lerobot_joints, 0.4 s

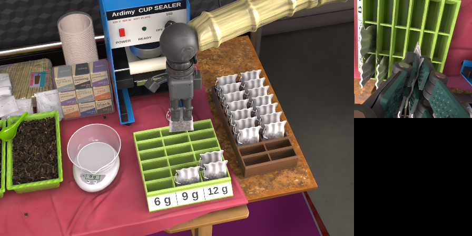R joints 123 44 61 103 112 82 19, 726 -222 187, 0 0 -100, 54 -84 0, 5. Torso joints 423. Base. Camera 235 639 1274, 34 -58 -74, -87 -48 -2
{"j1.pos": 123.4, "j2.pos": 43.7, "j3.pos": 60.9, "j4.pos": 103.2, "j5.pos": 111.8, "j6.pos": 81.8, "j7.pos": 18.6, "grip.pos": 4, "t1.pos": 422.8, "forward.pos": 0.0, "left.pos": 0.0, "turn_left.pos": 0.0}

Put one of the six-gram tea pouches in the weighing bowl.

{"j1.pos": 118.7, "j2.pos": 33.7, "j3.pos": 62.5, "j4.pos": 89.0, "j5.pos": 113.4, "j6.pos": 81.3, "j7.pos": 18.3, "grip.pos": 2, "t1.pos": 423.0, "forward.pos": 0.0, "left.pos": 0.1, "turn_left.pos": 0.0}
